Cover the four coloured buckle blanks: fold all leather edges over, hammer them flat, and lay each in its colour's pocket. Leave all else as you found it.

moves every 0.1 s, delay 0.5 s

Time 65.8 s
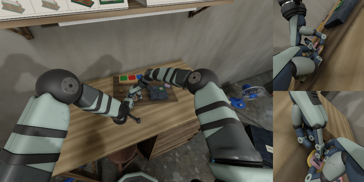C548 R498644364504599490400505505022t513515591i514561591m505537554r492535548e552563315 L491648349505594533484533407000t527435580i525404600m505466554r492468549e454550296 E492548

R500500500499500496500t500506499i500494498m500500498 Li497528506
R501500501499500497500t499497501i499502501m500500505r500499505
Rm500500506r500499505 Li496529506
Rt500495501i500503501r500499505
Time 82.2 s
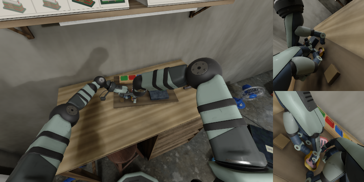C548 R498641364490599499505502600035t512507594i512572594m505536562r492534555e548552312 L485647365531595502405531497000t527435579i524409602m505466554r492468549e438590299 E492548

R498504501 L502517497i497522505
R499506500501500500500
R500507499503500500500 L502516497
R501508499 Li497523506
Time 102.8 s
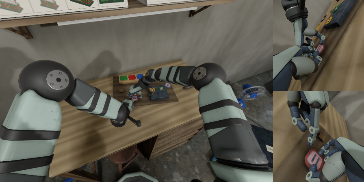C548 R498643363502600500400502505017t514519591i514558591m505538553r492536547e554557312 L490643340502596526483526405000t527435579i524408602m505466554r492468549e454542291 E492548

Rt500497500i500504500m500499503r500499503
Rt499494500i499507500m500499506r500499504
Rt499491501i499510500m500499506r500498505
Rt499491503i499510503m500500505r500499505
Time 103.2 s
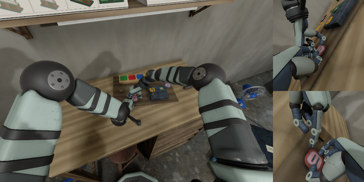C548 R498643363502600500400502505018t514518591i514559591m505538553r492535547e554558312 L490643340502596526483526405000t527435579i524408602m505466554r492468549e454542292 E492548

Rm500500504r500500504
hold
hold
Rr500500501
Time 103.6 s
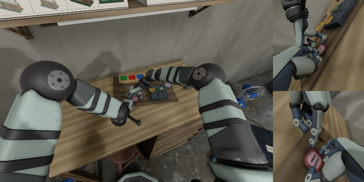C548 R498643363502600500400502505026t513512591i513566591m505536558r492534551e554558312 L490643340502596526483526405000t527435579i524408602m505466554r492468549e454542291 E492548

hold
hold
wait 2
R499499498
hold
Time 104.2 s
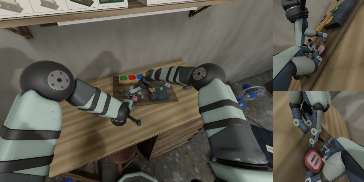C548 R498643363502600500400502505036t513506594i513572594m505536562r492534555e554557312 L490643340502596526483526405000t527435579i524408602m505466554r492468549e454542291 E492548

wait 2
R500497499494501500500 L501504509
R500496499489501501500 L503508517
R500500499 L503512517
R501506499497500500500 L502512510
R500507498 L500511502
R500506498500500501500 L499512499
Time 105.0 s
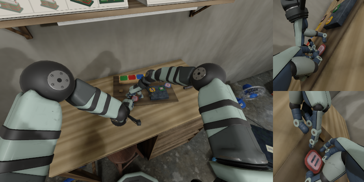C548 R498642363502600497400502505036t513506594i513572594m505536562r492534555e554558313 L490643342502596527483526405000t527435579i524408602m505466554r492468549e454543292 E492548

R500506501 L499515499
R500506502 L499518498
R499504501 Li499507503
Li500510505
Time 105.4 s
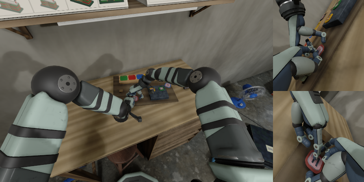C548 R498644363501599490400502505036t513506594i513572594m505536562r492534555e553562314 L492647348503596529483529406000t527435579i524405601m505466554r492468549e455547295 E492548

Li500513506
Rt500503497i500496497 Li500514507
Rt500505497i500495497 Li500516507
Rt500506498 Li499517507
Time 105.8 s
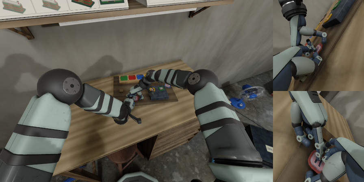C548 R498645364500600490400501505036t513506594i513572594m505536562r492534555e553564316 L491649348504595531483531407000t527435579i524398597m505466554r492468549e455550297 E492548

Rt500505499i500496499 Li499520508
Rt500504500i500495500 Li499521508
Rt500505500i500498500
Rt500503500i500499500 Li499521508
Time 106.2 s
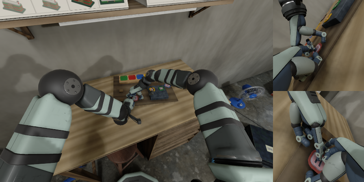C548 R498645364500599490400501505032t513508592i513569592m505536562r492534555e553565315 L491649348504595532483532407000t527435579i525397597m505466554r492468549e455550297 E492548

Rt500506499i500497499m500500498r500500498 Li499522507
Rt501507498i501494498m500500497 Li498523507
Rr500500497 L499513498i498524507
R500499501t501507499i501494499m500500497 Li498525507
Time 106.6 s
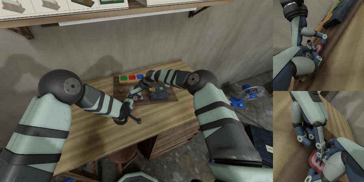C548 R498646364500599490400501505026t513512591i513565591m505536562r492534555e553565315 L492649348504595532483532407000t527435579i525400598m505466554r492468549e455550296 E492548

R499498501m500500497r500500498 Li498526507
R499496501t500507499i501495499r500500498 Li498526507
R499497500t500508499m500500497r500500498 Li498527507
R499496500r500500498 Li498528507
R499496501m500500498r500500498 Li498528507
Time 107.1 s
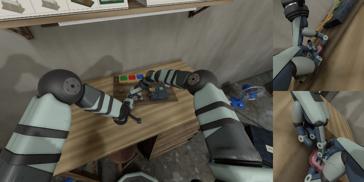C548 R499646364500599490400501505023t514514590i514563591m506536559r492534553e553565315 L491649348504594533483533407000t527435579i525402599m505466554r492468549e455550296 E492548

R499496501500500499500m500501498r500500498 Li498529507
R499498500500500498500t501504499i500498499r500501498
R499498500500500497500t501503499m500501500r500501499 Li498527506
R499499501499500496500m500500501r500501501 Li497528506
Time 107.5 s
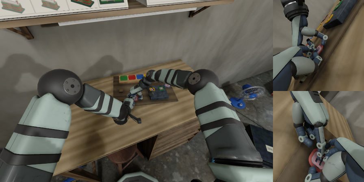C548 R499644363500599490400501505022t513515591i514562591m506536555r492534550e554564315 L492648348504594533484533407000t527435579i525403600m505466554r492468549e455550296 E492548

R499499501499500496500t501506499i500498500m500500502 Li497529506
R498500500500500496500t501506499i500497500
R499500500500500495500t500506499i500496500 Li497530506
R499500500500500495500t501507499i501495499m500500499r500501499
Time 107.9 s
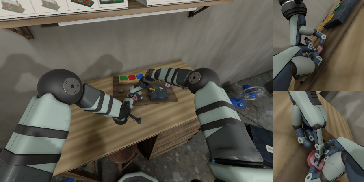C548 R499643363503599490400504505020t513516591i514560590m506537554r492535548e553562315 L491648349504594533484533407000t527435579i525404600m505466554r492468549e455550296 E492548

R499500500499500495500i501494498m500500498
R500500501499500496500t500497501i500501501m500499507r500498506 Li496531506
R501500501500500497500
R501500501500500498500i499503501
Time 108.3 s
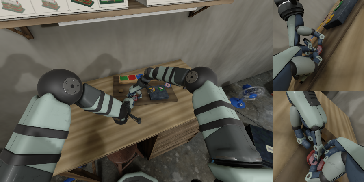C548 R498643364508599489401509505016t514519590i514559591m505537555r492535549e550561314 L492648349504594533484533407000t527435579i525404600m505466554r492468549e455550296 E492548

Rr500500502 Li496531506
hold
R500501500500500502500 Li497532506
R500502500500500507500i500499500
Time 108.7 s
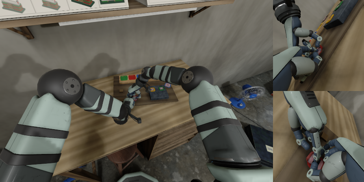C548 R499643364515598489401515505015t514520590i514559592m506536561r492533554e547560314 L492648349504594533484533407000t527435579i525405600m505466554r492468549e455550296 E492548

R500502500500500509500
R501502501500500506500
R500500501t500497500i500504500 L499507495
R499497501500500501500t499492501i499507500 L499490495
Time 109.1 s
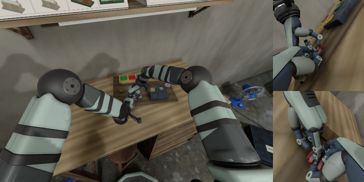C548 R499643364514598489401515505017t514519591i514560592m505536562r492533555e547560314 L492648349504594533484533407000t527435579i525405601m505466554r492468549e455550296 E492548

R499494500t498491501 L499480493i497530505
R500491498t499495500 L499479489
R500489497t500500499i500501500 L493483486i499502499
R500488498 L483489484i502483497
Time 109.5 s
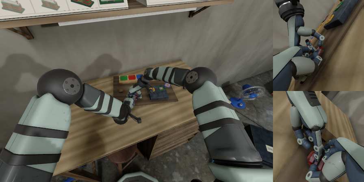C548 R498643363506599489400506505018t514518591i514561592m505536562r492533555e551562314 L492647348504595532484532407000t527435579i524409603m505466554r492468549e455549295 E492548

R500491498 L480495487i502482497
R499496499 L488499493i502482497
Li501490497
hold
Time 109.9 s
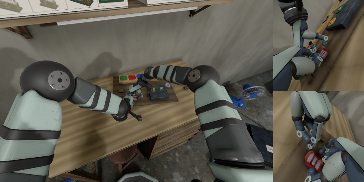C548 R498640363505599489400506505027t513512591i513566592m505536562r492533555e552559312 L490640344502596527483527405000t527436581i522431607m505466554r492468549e453540291 E492548

Li500497499
hold
R500499498501502500500t500498500i500502500 L499500499500502500500
R500499499501511500500t499495502i499505502 L498501501500510500500
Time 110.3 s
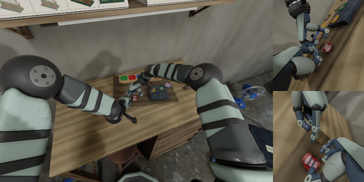C548 R498638363505599489400506505026t513513590i513566592m505536562r492533555e552558312 L486639341502596526483526405000t527435579i524410603m505466554r492468549e450538290 E492548

R500499499501521500500t499493503i499506503 L497502503500518500500
R500500499500525500500t499495503e512491497 L495502505499522500500
R500499499501526500500i500502501 L493502507499523500500
R500499499501527500500 L492501509500524500500
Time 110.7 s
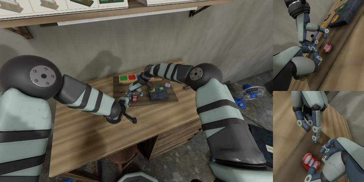C548 R498638362505599489400506506026t513513590i513566592m505536562r492533555e552557312 L485639341502596526482526405000t527435579i524407602m505466554r492468549e449538290 E492548

R501499499501527500500 L491500511500524500500
R501500499501526500500e505496498 L490500512500523500500
R501500499501526500500 L490500513499523499500
R500499499501527500500 L492501514499524499500
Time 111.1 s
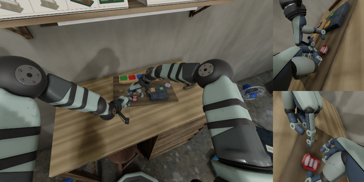C548 R498638363501599489408505539035t512507594i512572595m505536562r492533555e557552311 L484640343509597523455525414000t527435579i524407602m505466554r492468549e438539290 E492548

R500499499501527500500 L493501515500524500500
R500499498501526500500 L495501514500523500500
R501499498500526500500 L497501514499523500500
R500499499500526500500 L499501515499523500500
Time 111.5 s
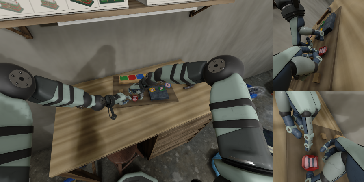C548 R499638363496599491430504571035t512506594i512572595m505536562r492533555e560549309 L480640349517597518429525434000t527435579i524407602m505466554r492468549e430544291 E492548

R500499499501526500500 L501501515499523500500
R500499499501525500500 L502501514499521500500
R501499499501523500500 L502501513500519500500e510559506
R500500499501517500500 L500500509500514500500e510548503
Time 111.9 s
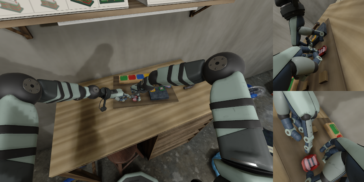C548 R499638363492599494462503593035t512506594i512572595m505536562r492533555e556546308 L478641355522597511411525462000t527435579i524407602m505466554r492468549e428554294 E492548

Le507526501
R501499498500502500500
hold
hold
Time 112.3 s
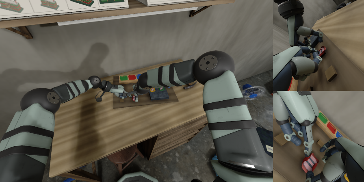C548 R499637363490599498498502600035t512506594i512572595m505536562r492533555e549546308 L480642361525597502403525492000t527435579i524407602m505466554r492468549e431575298 E492548

R500500499
hold
R500501500
L501499497
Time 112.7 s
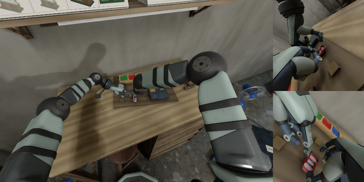C548 R499637363490599499505502600035t512506594i512572595m505536562r492533555e546546308 L479642363525597500403525497000t527435579i524407602m505466554r492468549e432580298 E492548

hold
hold
R500501498 L501500498
R499507498 L508505498
R499513498500501500500 L514510497
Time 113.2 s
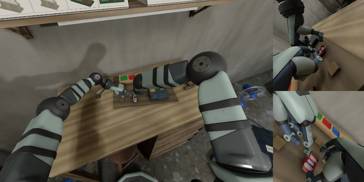C548 R499638363490599499505502600035t512506594i512572595m505536562r492533555e546546308 L479642363525597500403525496000t527435579i524407602m505466554r492468549e432580298 E492548

R500513498 L513513497
R500511498 L508513498
R500508499 L503511498
R500506499501500500500e500509503 L500512497
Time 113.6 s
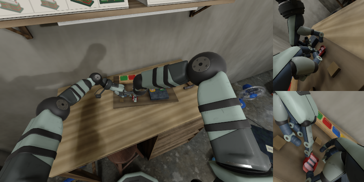C548 R498640363490599499505502600035t512506594i512572595m505536562r492533555e546547309 L481643363525597500403525496000t527435579i524407602m505466554r492468549e433581298 E492548

R501506500 L501515497
R502505500 L503517497i499506502
R502505500 L504516496i499507503
Li499510504
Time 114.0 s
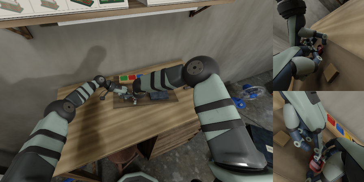C548 R498644363490599499506502600035t512506594i512572595m505536562r492533555e545551310 L484647363526597501403526497000t527435579i525404601m505466554r492468549e436586299 E492548

Rt500501499i500498498 Li500512506
Rt501505497i501495497 Li500514506
Li500515507
Rt501506498i500498499 Li500517507
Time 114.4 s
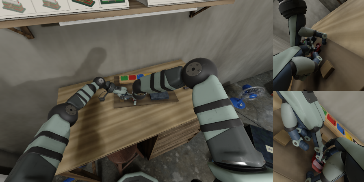C548 R498645364490599500506500600035t512506594i512572594m505536562r492533555e545552312 L483649364529596502404529497000t527435579i524397597m505466554r492468549e437590299 E492548

Ri500501501 L505512497i500517508
Ri500499500 Li499519508
Rt500503500i500497500m500500499 Li499519508
Rt500505499i501494499m500500497r500500498 Li499519508
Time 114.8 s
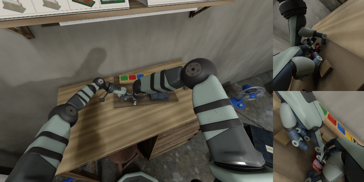C548 R498646364490599500506501600030t513510591i513569591m505536562r492533555e545552311 L483649364529596502405529496000t527435579i525398597m505466554r492468549e437590299 E492548

Rt500506499i501493499 Li499520508
R501500499t500506499i501493499m500500497r500500497 Li498521507
R501498499m500500497 Li498522508
R501497500r500500498 Li498523507
